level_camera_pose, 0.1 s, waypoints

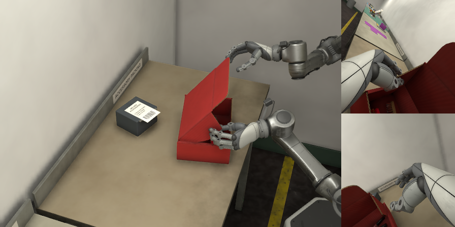R 249 969 1507, -81 45 -38, -50 -19 84, 50, tips 13 18 134, 25 84 135, 7 84 135, -12 84 131. L 152 1035 1186, -89 19 41, 42 -3 91, 0, tips 17 -43 134, 25 -57 135, 6 -58 135, -12 -55 130. Base. Camera 1979, 0 63 78, 100 -1 0
R562742627419545462450481584050t500500500i500500500m500500500r500500500 L538759547411519541542497591000t500500500i500500500m500500500r500500500 B500500500

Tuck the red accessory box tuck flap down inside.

R548719629441570460424469557050i500499500 L538759547411519542542497591000t501473488i497512495m499511495r500502499
